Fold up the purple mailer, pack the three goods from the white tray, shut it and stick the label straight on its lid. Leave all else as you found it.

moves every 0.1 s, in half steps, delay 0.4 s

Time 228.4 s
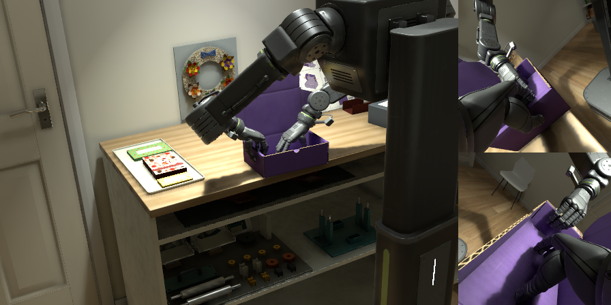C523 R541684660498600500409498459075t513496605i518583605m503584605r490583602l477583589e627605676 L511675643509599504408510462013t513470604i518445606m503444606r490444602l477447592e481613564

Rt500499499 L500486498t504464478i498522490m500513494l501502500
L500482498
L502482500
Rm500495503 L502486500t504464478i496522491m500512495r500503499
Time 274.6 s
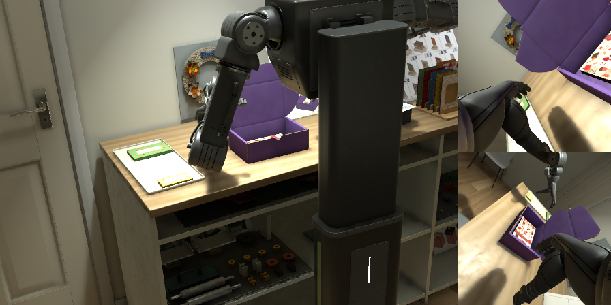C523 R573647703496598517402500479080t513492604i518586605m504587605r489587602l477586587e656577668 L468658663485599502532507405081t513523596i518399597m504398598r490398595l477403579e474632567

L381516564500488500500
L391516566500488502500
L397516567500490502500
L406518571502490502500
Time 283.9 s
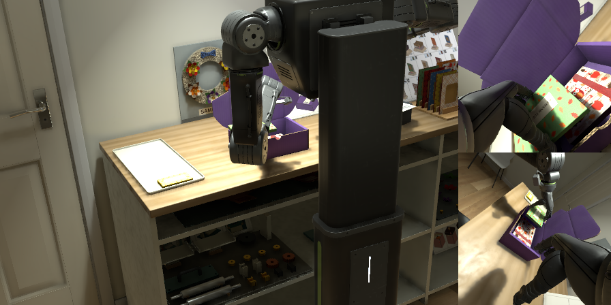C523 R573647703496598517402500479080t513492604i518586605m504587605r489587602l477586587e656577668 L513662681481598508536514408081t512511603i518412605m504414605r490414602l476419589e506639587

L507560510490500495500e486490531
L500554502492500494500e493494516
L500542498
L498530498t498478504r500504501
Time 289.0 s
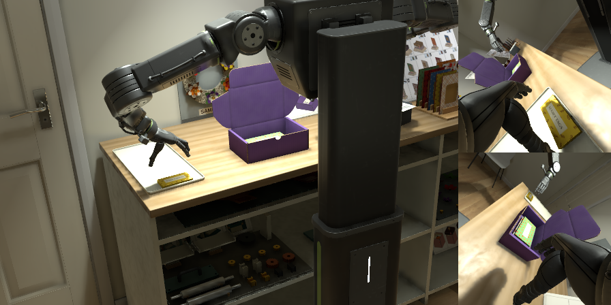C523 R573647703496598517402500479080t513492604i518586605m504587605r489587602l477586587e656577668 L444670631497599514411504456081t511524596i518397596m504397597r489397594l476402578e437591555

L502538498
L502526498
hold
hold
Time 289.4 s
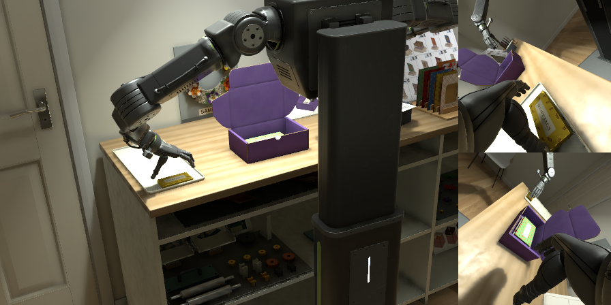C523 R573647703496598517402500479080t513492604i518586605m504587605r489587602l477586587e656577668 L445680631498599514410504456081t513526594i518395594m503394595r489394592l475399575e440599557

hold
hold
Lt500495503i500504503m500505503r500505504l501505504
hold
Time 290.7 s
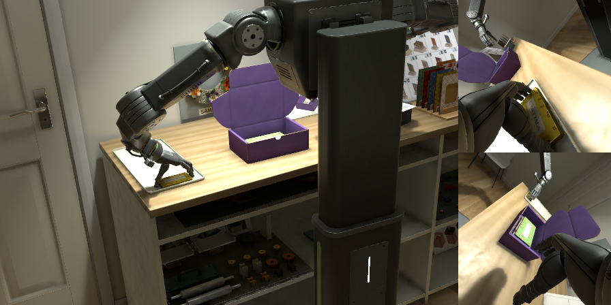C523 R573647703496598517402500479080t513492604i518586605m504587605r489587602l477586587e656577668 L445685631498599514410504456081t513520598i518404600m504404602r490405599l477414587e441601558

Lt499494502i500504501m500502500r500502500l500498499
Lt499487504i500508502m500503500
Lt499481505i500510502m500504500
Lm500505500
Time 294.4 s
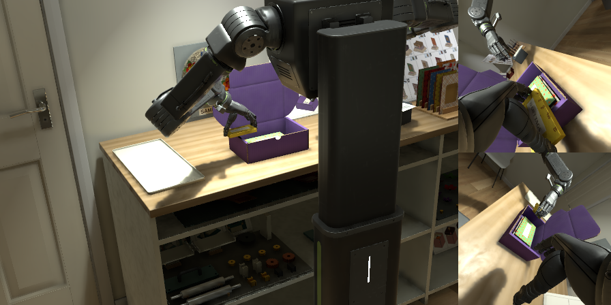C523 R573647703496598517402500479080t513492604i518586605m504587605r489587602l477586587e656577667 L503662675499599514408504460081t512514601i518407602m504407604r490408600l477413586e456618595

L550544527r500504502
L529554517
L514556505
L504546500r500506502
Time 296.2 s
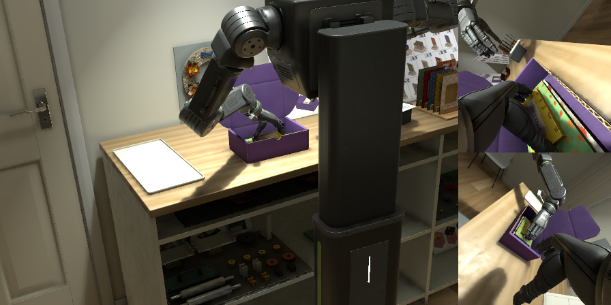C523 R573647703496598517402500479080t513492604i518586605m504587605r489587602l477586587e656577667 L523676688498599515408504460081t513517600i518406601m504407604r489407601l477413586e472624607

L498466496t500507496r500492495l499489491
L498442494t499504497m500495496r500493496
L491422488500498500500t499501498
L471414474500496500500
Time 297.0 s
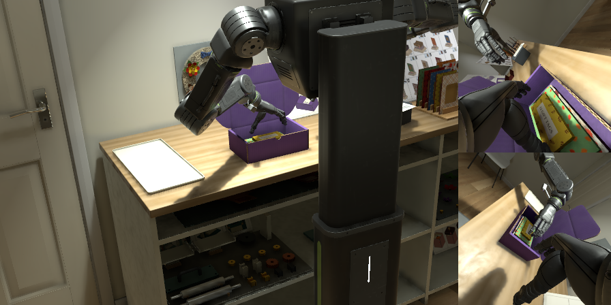C523 R573647703496598517402500479080t513492604i518586605m504587605r489587602l477586587e656577667 L521664686498599515409504459081t512523595i518398596m504397597r489397595l477403579e467622606

L384462426500488504500
L382470430500486504500
L384474436500486504500
L387478444500484504500
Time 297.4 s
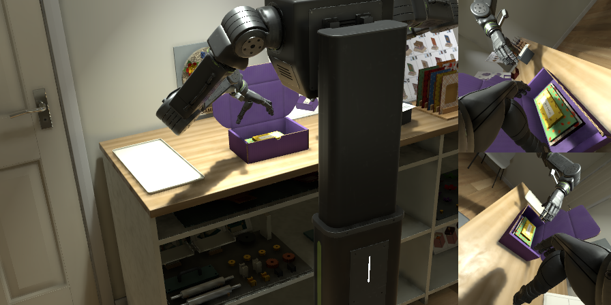C523 R573647703496598517402500479080t513492604i518586605m504587605r489587602l477586587e656577667 L506653676495599515412503453081t513524596i518398596m504397597r489397594l477402578e454617594

L395482451498484504500
L426488466
hold
L488498493500498502500
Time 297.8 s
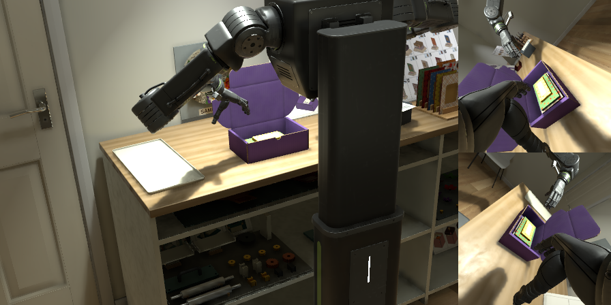C523 R573647703496598517402500479080t513492604i518586605m504587605r489587602l477586587e656577667 L487649665492599515416501446081t513524596i518398596m504397597r489397594l477402578e443608579

hold
hold
hold
R460472506510498497500 L520472535506502508500t500495503i500505504m500505504r500504504l500505504
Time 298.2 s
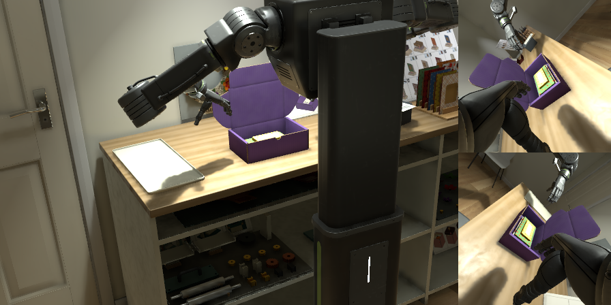C523 R573647703496598517402500479080t513492604i518586605m504587605r489587602l477586587e656577668 L477647661490599514419500442081t513524596i518398596m504397597r489397594l477402578e439602572

R423448518520492497500 L538448570513508515500t500489507i500511507m500511507r500510507l500510508
R409450527526478501500 L543450586517522519500t500488507i500512508m500512508r500512507l500510507
R421472530526462505500 L530470579519538517500t500492504i500510505m500511504r500512505
R441492529524446507500 L517490565521554515500t500493503i500506503m500506502r500506502
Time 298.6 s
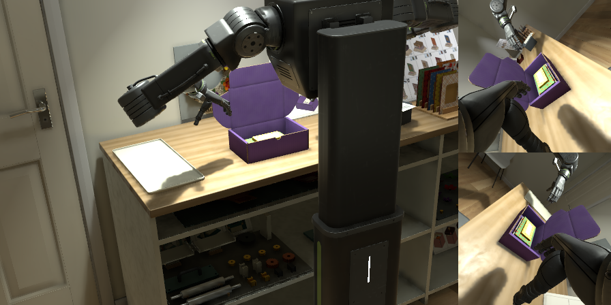C523 R572646703497598518402501479080t513492604i518586605m504587605r489587602l477586587e656577668 L478646662489598515419499442081t513523596i518398596m504398598r489398594l477404579e440602573

R453498528524434509500 L511498554523566513500t500493503i500502501m500501500r500504501
R460502530524428509500 L505502550523572511500t500480504i500508502m500503500
R462504534520428509500 L501504550520574509500t500501500i499500500m500501500r500501500
R464506536516432507500 L497506552516568505500t500504499i499500500
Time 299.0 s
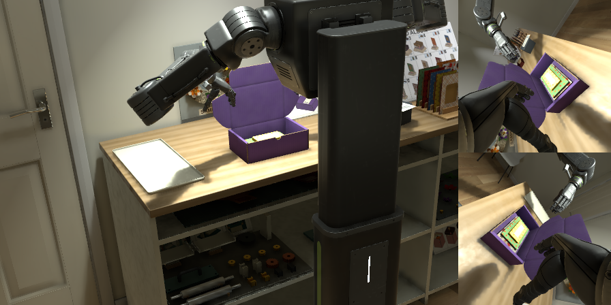C523 R558641709491595531408504461080t513492604i518586605m504587605r489587602l477587587e647578675 L483640676483595527409496458081t513511603i518411604m504412605r489411602l477414586e443606588

R462504534510440507500e427518530 L501504550512560501500i500498499e520488569
R457504516506462506500 L516502543508538500500e515484561
R454502496502482504500 L532502532e515488547
R465500488 L529500517i500499500
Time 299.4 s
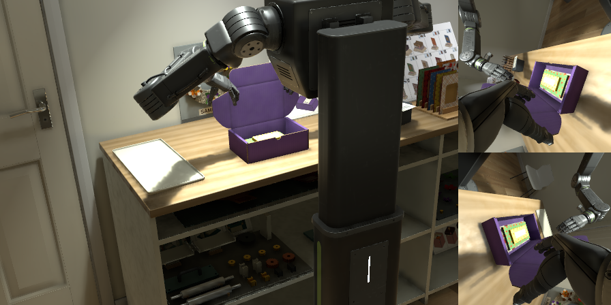C523 R550641715472590535431507428080t513492604i518586605m504587605r489587602l477587587e637583680 L484641686493590544400493499080t513505605i517413605m504413605r489413602l477414586e446606598

L518498505
hold
hold
R500498498
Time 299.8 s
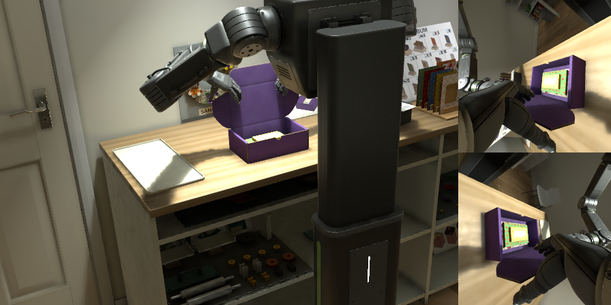C523 R543642717464588531444507417080t513492604i518586605m504587605r489587602l477587587e629584683 L488642693501588547401493516081t512509604i518413605m504413605r489413602l477414586e448604606

hold
hold
hold
hold
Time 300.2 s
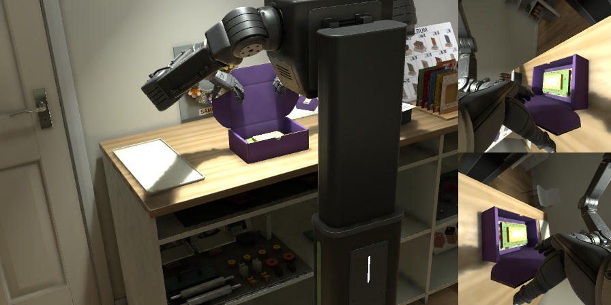C523 R542642717464588531444507417080t513492604i518586605m504587605r489587602l477587587e628584683 L488642693501588547401493515081t512509604i517413605m504413605r489413602l477414586e448604607

R500498496
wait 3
R504496494498508500500t500506501i500499500m500497500r500497500l500498501 L500498492500492498500t500495500i500504500m500503500r500504500l500498499
R508494492496516500500t500508501i500497500m500494500r500495500l500496502 L499496488498484496500t500493500i500506500m500505500r500506500l499500500
R509494487496522500500r500495500l500497502 L501494484498480496500t500494500i500506500m500505500r500506500l500501501
R509494485494524502500t500505500i500500499m500494500r500494500l500501500 L503494482498478494500t500494500i500506500m500505500r500506500
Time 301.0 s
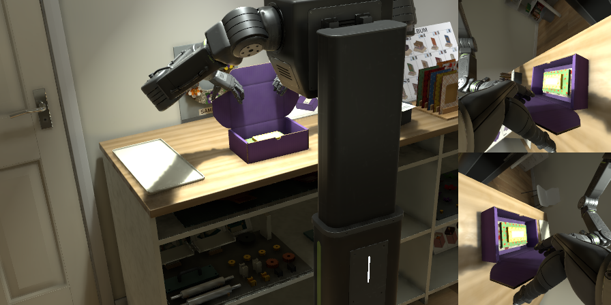C523 R542642716464588531444507417080t513492604i518586605m504587605r489587602l477587587e628584683 L488642693501588547401493515081t512509604i517413605m504413605r489413602l477414586e448604607

R509494485492526502500t500504500i500503499m500495501r500494500l500501500 L505494482496476492500t500493500i500506500m500505500r500506500
R509494483490528505500t500499500i500503498m500495500r500494500l500496502 L505496482495472490500i500506500m500505500r500506500l500502501
R507496484488530505500i500508498m500495500r500494500l499497502 L507496484495470488500t501500500i500506500m500505500r500506500l500503502
R505496482488534505500m500495500r500494500l499496502 L509496483495466488500i500506500m500505500r500506500
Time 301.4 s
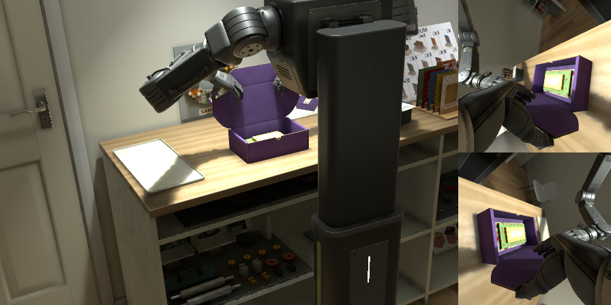C523 R543641715468589533436505424068t512499605i517579607m504581605r490582602l477584588e632584682 L488641691498589546400496505069t512501604i517420605m504418605r490419602l477414587e447604603

R503496480486536507500t502499500m500495500r500495500l499496502 L511494483495464486500i500506500m500505500r500506500
R501496480486538507500m500495500r500495500l499495502 L513494485497462486500i500505500m500505500r500505500l499504502
R499498480488540507500m500495500r500495500e520488493 L515496487499460486500i500505500m500505500r500505500l499505502
R497498480490542507500m499495500r500495500l498496502e518484495 L515498489499458486500i500505500m500505500r500505500
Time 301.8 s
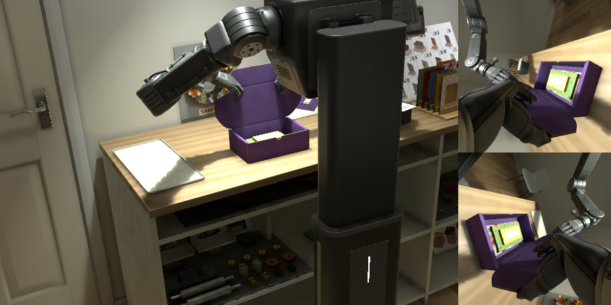C523 R544640713471590532423499436068t510498604i517584606m504574605r490574602l478582589e636583680 L489641689496590543401502488059t511498604i517428605m504425605r490427602l478415587e446605599

R495498482492544508500m499495500r500495500 L518500493499458488500i500505500m500505500r500505500l498505502
R491498482492542508500m500495500r499495500l498491502 L518500495499458490500i500505500m500505500r500505500l498506502
R489500485492538506500m500495500r499495500l498496502 L518500497500460492500i500504500m500505500r499504500l498505501
R487500485494534506500m500495500r500495500l498496501 L516500499502466494500i500504500m500505500r499504500l498505501
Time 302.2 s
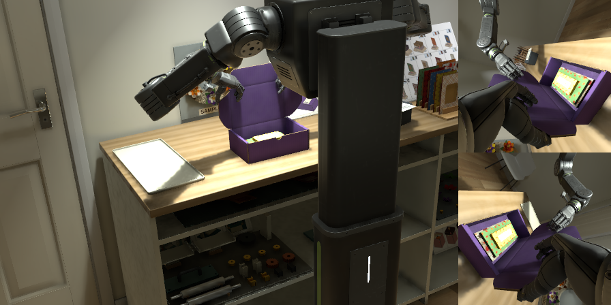C523 R544640710476591532411492455067t510497604i517587605m504568605r490568602l479580590e640581679 L491640687494591540407509465054t510499604i517434605m504431605r490433602l479420590e446607594

R489502487496526504500m500495500r500495500l498495500 L516500499502474496500i500504500m500505500r500504500l497503500
R489502487498516502500m500495500r500495500l499497500 L514502499500484498500i500504500m500505500r500504500l498501499
R491502488500510500500m500495500r500495500l499498499 L512502497500490498500i500504500m500505500r500504500l498499499
R491500490m500495500r500496500l499497499 L510504497i500504500m500505500r500504500l498498499
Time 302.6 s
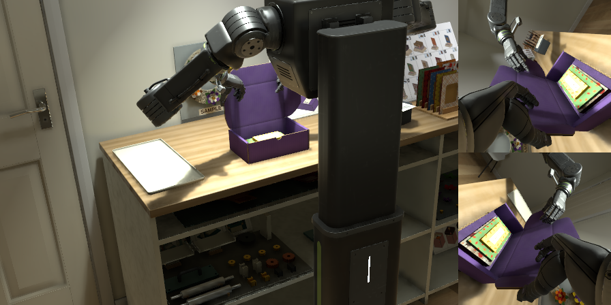C523 R543640707480592534404487477065t510497604i517587605m503562605r489562602l478574592e641581678 L494640686489592538417513445049t510500604i517440605m504437605r490439602l479428592e448611592

R494500492500500500500m500495500r500496500l500496500 L508502498500500500500i500504500m500505500r500504500l498497498
R496502492500494498500m500495500r500495500l500495500 L508502498498506502500i500504500m500505500r500504500l498493498
R498502494502488496500m500495500l500494500 L506502498496512504500i500504500m500505500r500504500
R500502494502484494500m500495500r500495500 L504502498496514506500i500505500m500505500r500504500
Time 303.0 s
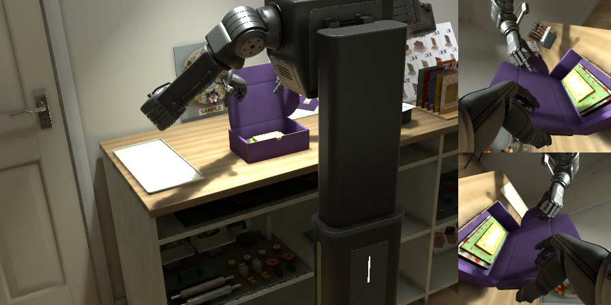C523 R542640706482592535402487485063t511496604i517587605m503556605r490556602l477569592e641583677 L496640686487592537422514439043t511500604i517445605m504443605r490444602l479432593e449613591

R500500496502484492500m500494500r500495500l500495500 L500502496496516506500i500505500m499505500r500504500
R502500496502484492500m500494500r500495500l500495500e487480513 L500500496496516506500i500505500m499505500r500504500
R500500496502484492500m500494500r500495500l500495500 L500500496496516506500t500499500i500505500m500505500r500504500
R500500496502486492500t500510502i500497501m500498499r499507501l500503500 L502500496496514508500i500505500m500505500r500504500
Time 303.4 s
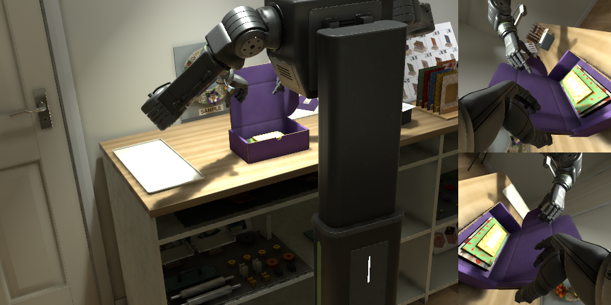C523 R541641705482592535403489479061t512495604i517587605m503550606r490550602l477563592e640582678 L497641686487592537419511443038t512500604i517450605m504449605r490449602l477428593e449612593

R500500496502490494500t501528501i500488503m501496497r500516500 L502500496496510506500t500496501i500502500m501500500r500506500l500496499
R500498496502494496500t502543495i500479503m501493494 L502500498496506504500t501480500i500507497m500503498r500506500l500497499
R500498498502496496500t503543491i500478502m501492495 L502498498498504502500t502463495i499514492m501506496l500499500
R502502494506498498500t503534488i500482500m500491497r500502500l500499500 L504500496502502504500t504455488i499518489m500509494
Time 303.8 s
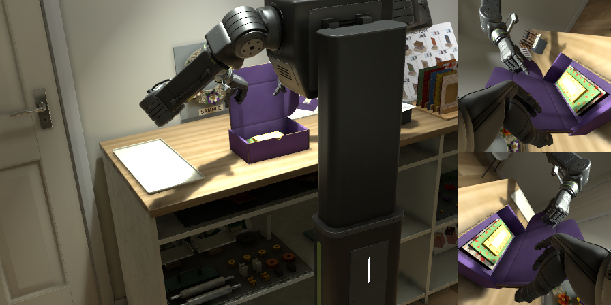C523 R541641705483593534405494470056t513496604i517586605m503543605r489546602l477558592e638579680 L497641685487592536413507451032t512500604i517456606m503455605r490454602l477428593e448610595

R509512478520498507500t503525487i500482494m501487497r500494500l500494500 L509512478519502511500i499512492l500502500
R518526457539500516500t503528484i500478490m500484494r500488500l500488500 L518524457539500518500t503474489i498514493m501511498r501506497l500501500
R525536443553500523500t502525486m501482490r500484500l500484500 L525534443553500523500t503477490m502510499
R525542439559500527500t502521489i500493497m503479487r500482500l500483500 L527542441559500525500t504473487i498516491m502511497l500501500
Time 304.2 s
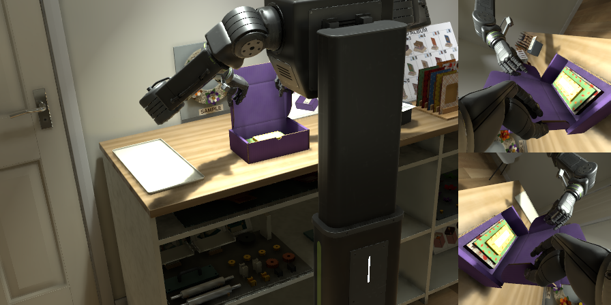C523 R541641705484593535406496467008t515531603i517562608m505540602r490561602l477563592e638578680 L497641685486593535412504453000t513476603i517466600m504461602r490459602l477426592e448610596

R523550445560500529500t502522488i499497499m503478485 L523550447561500527500t505469485
R519554451562500529500t502523487 L522556453561500527500t506463481
R518560457562500529500t502524486i500496498m503479484 L518560459561500527500r500503498l500501500
R520564461557502525500t504527483i500495498m502486492r502493496 L516564461557500525500
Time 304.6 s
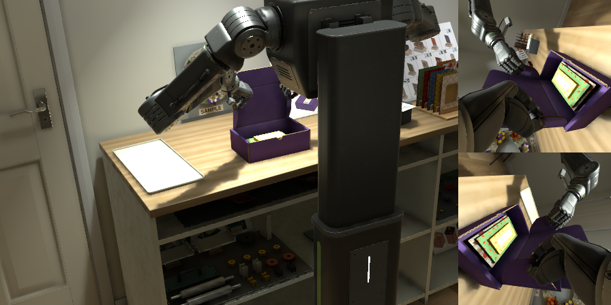C523 R544646697475578557406495465000t514534601i518546601m503541606r489545603l476546592e646589672 L500646678475578558411505455000t512477604i517469601m503464604r490461602l477427592e449615582

R521556473541504516500 L512550469541500520500t508466483m501509494
R519536485 Li497517488
Ri500493497m502484490
R504508500502502500500t504526484l502498499
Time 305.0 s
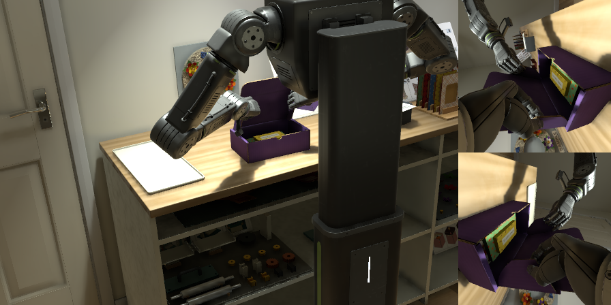C523 R546653691462548579408491462000t513535601i517547602m503541606r489539603l476540592e652611649 L503654673466549581410508458000t510475603i517467602m503464604r490461601l477429592e462625563

hold
hold
Rt502514493i500497498m501491495r501496498l501499500
R502504500498502502500t500501500i499500500m500499500r500500501l499500500 Lt506468483i497518487m501510493l500501500
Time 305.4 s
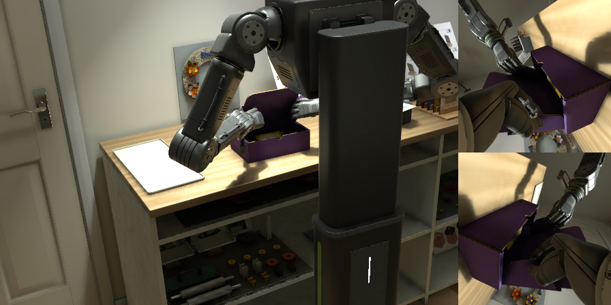C523 R548657689462539584408493462000t513535601i517546602m503542607r489540603l476540592e652617638 L504658670464539585409507458000t510475603i517466602m504464604r490461601l477429592e469628557

Rt500499500i500501500m500501500r500501500l500501500
R502502500498502500500t500499500i500502501m500502500r500502500l500502500
Rt501500499i500503500m500502499r500503500l500502500
R502498496t501499500i500504501m500503500r500504500l500503500
R505494490500500500500t501491501i500512502m500511499r501509499l501514500
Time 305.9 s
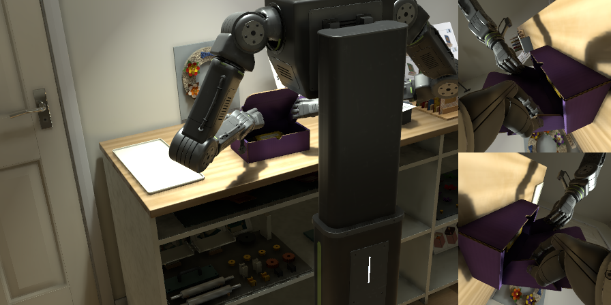C523 R548657689462539584408493462000t513533602i517546602m503543607r489541604l476541592e652618637 L504658670464539585409507458000t510475603i517466602m504464604r490462601l477430592e469628557

R511486479t501481502i500519503m501518499r500521500l501522500
R524470461t501474501i500523502m501521499r500520499l501522500
R539458448t501470499i500523501m500520499r500520499l501520499
R551460449494506498500t500480500i500518501m500518500r501519499l500518497
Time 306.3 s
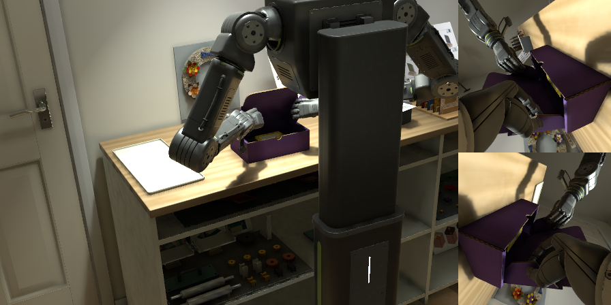C523 R548657689463539584408492463005t512530602i517550602m503546607r489545604l476544592e652617637 L504658671464539585409507458000t510475603i517467602m504464604r490462601l477431592e469628557

R556472467484512497500t499486500i500519497m500520500r501521499l500517495
R566482495462526494500t499489498i500518493m500520499r500521498l500514494 Lt505467483i497518487r501502500
R573488522444540493500t499487494i500515491m500518495r500518495l501512493
R572490536433548491500t500491496i500512493m500512495r500512495l501508495
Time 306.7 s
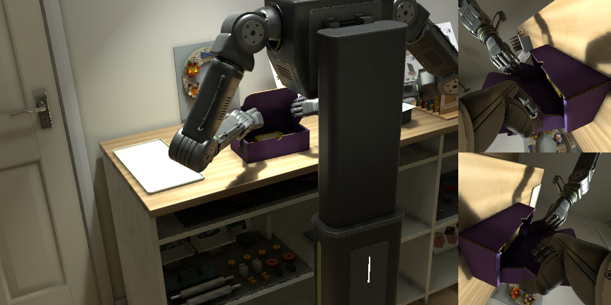C523 R553652683463540584408492463061t514500604i517578606m503570606r489569603l476571592e659612633 L504658670464539585409507458000t509475603i517467602m504464604r490462601l477431592e469628557

R562488543432552494500t500495497i500505496
R544474544432548504500t501498499i500501500l500503498
R528456545435544513500i500497502l499504497
R513438547439542525500i500496503
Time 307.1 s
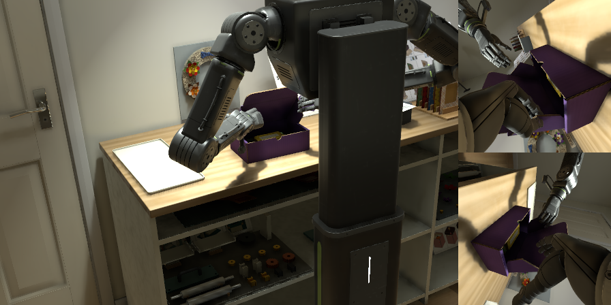C523 R565650682478560577403489481080t513484601i517598599m503593603r490594600l477588585e666600639 L504658670464539585409507458000t509475603i517467602m504464604r490462601l477431592e469628557

R496426546444540535500t499500500
R472422544450540539500
R446424539458538540500l500501499
R416428534466538540500
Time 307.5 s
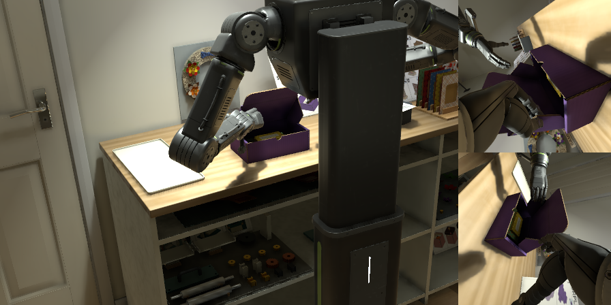C523 R573646690494586551402485514080t513481599i517600598m503597601r490598597l477593582e667589647 L504658670464539585410507458000t509475603i517467602m504464604r490462601l477431592e469628557

R393436530474536535500
R383450520483532525500l500502498
R380464508491524515500
R376474495496518506500e364588543
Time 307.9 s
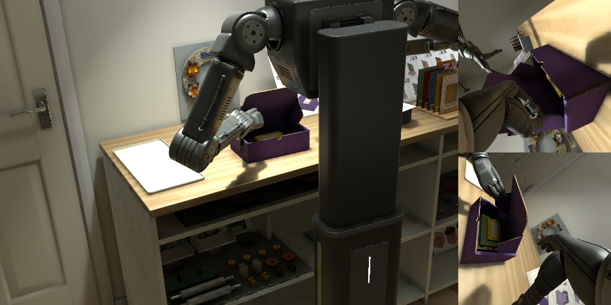C523 R567633697483595527414472542080t512481599i517598599m503597601r490598597l477594581e664591652 L504658670464539585410507458000t509475603i517467602m504464604r490462601l477431592e469628557

R373480485500514502500 Li497519486m501509494
R375484477502512500500
R382488470502510500500
R400490463
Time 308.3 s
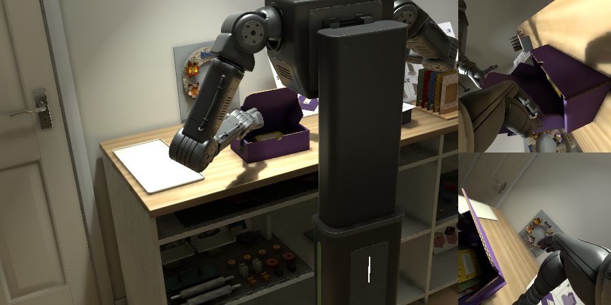C523 R547626700474594521427466560080t512481599i517598599m503597601r490598597l477593582e644610659 L504658670464539585410507458000t509475603i517467602m504464604r490462601l477431592e469628557

R422494460502504500500
R442502461
R458508462500502498500
R468516466498500496500
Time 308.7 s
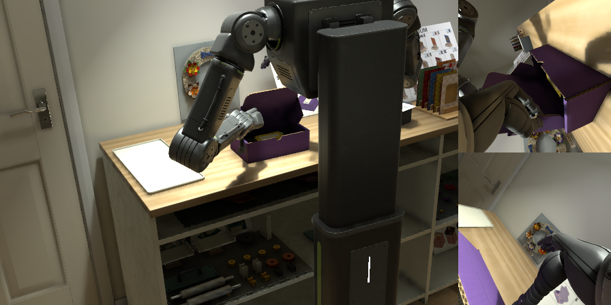C523 R526623697475594523432466565080t512481599i517598599m503597601r490598597l477593582e620619663 L504658670464539585410507458000t509475603i517467602m504464604r490462601l477431592e469628557

R476520469496500496500
R487516479l499502498
hold
R500502496 Lt505468484i497520486
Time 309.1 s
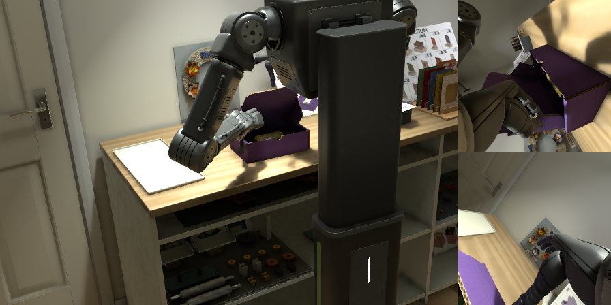C523 R516624690476594523432467566080t512481599i517598599m503597601r490598597l477594582e610622662 L504658670464539585410507458000t509475603i517467602m504464604r490462601l477431592e469628557

hold
hold
hold
hold
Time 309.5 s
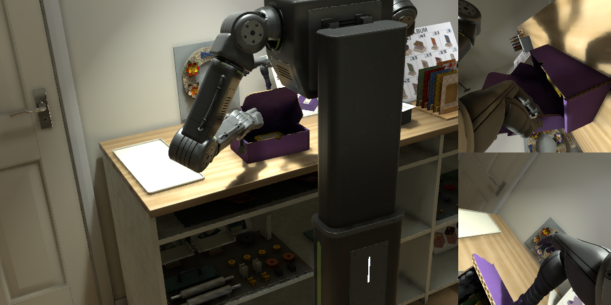C523 R513626687478595522432469566080t512481599i517598599m503597601r490598597l477593582e608623661 L504658670464539585410507458000t509475603i517467602m504464604r490462601l477431592e469628557

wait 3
Lt502482494i498511493m500505497r500501499
L500500498500500502500t500499500i500501500m500501500r500501500
Lt500501500i500499500m500499500r500499500l500499500
L500500498500500500500t500501500i500499501m499498500r500498500l500498500
L500500496t500501499i500498501m500497499r500497500l500497500
L502498496t500501499i500497501m500497500r500496500l501499500
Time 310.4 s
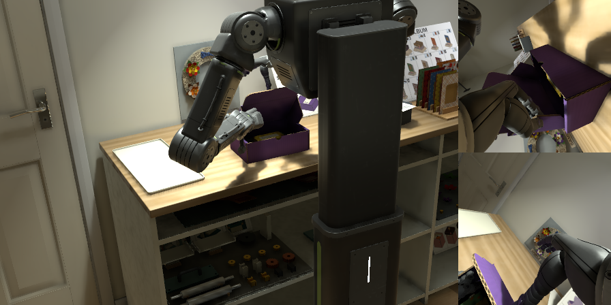C523 R513626687478595522432469566080t512481599i517598599m503597601r490598597l477594581e608623661 L504658670464539585410507458000t509476603i517467602m505464604r490462601l477431592e469628557

L503492490t502506500i501486502m500486501r500486501l500495499
R502500498 L507486482t503511501i500478502m500482501r500483501l500490496
L512470459t503515502i500472501m499481501r500482501l499485493
Rt501500499 L515458437t502516501i500476500m499482500r500483500l500487493
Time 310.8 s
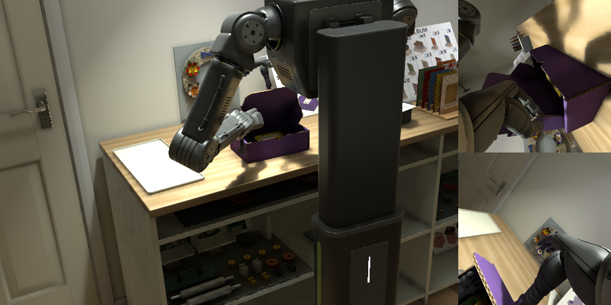C523 R513626687478595522432469566080t512481599i517598599m503597601r490598597l477594581e608623661 L504658670464539585410507458002t509478603i517464603m504462604r490460601l477428592e469628557

L500460430496496496500t501517501i500478500m500483501r499482500l500484490
R502498498 L477470437489488491500t501517499i500481500m500478500r499479500l498481485
Rt502499500 L449482451473474477500t501517496i500481499m500478500r500480500
Rt503499500 L430488462458464466500t501517493i500483497m500479498r500483498
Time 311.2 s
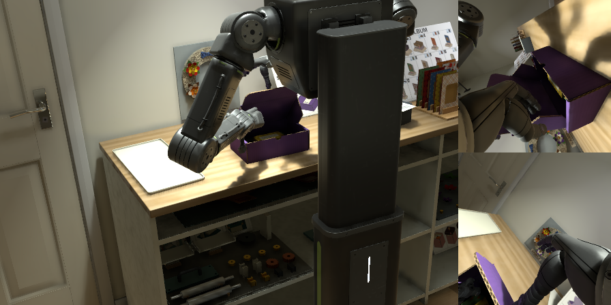C523 R513627687478595522432469566080t512481599i517598599m503597601r490598597l477594581e608623661 L505655666464539585410507458036t511490604i517441605m504443605r490441603l477418589e469626551

R502500498 L425490480446460459500t499516491i500485494m500482495r500483495l499496495
R502504494t501499500 L426496500441462453500t498510494l499497496
R507516482498500498500t500499500 L427516528441468451500t500503498
R510530469 L425534554443476451500t501498501
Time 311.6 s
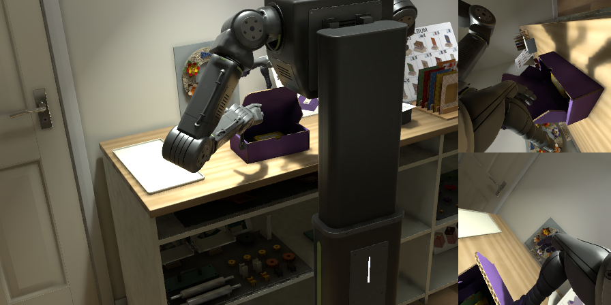C523 R513626687478595522432469566080t513482599i517598599m503597601r490598597l476595581e608623661 L500650656460550577414510449081t513511603i517415605m503417606r490416603l475398574e465620544

R518546455498500498500t500499499 L428540580447486451500t502496503r500499499e444482619
R519558447498500498500 L435534600449494451500t502497502e463490636
R519562447496500496500 L450524625451498450500t501498501e488504661
R518564453496500496500e524516469 L467514642453502450500t499499500e516510683
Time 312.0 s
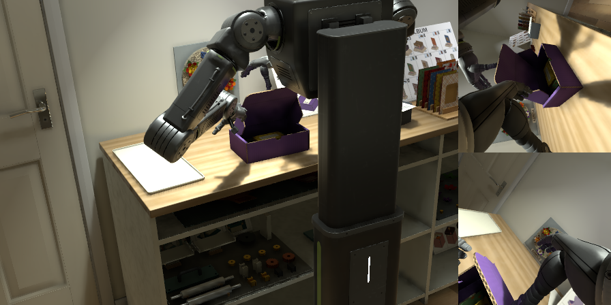C523 R514628686478595521432470566080t514482599i517598599m503597601r490598597l476595581e609624659 L487653656466582546430510429081t512523597i517403600m503402601r489402598l475396572e453615555

R516564461494500494500 L491510639460504454500
R514566467494500494500t502499500 L515512623464506460500l500499499
R513566471492500492500 L549522594472508469500l500500501
R511568473489500491500t502499500 L574530568481508477500l501501502
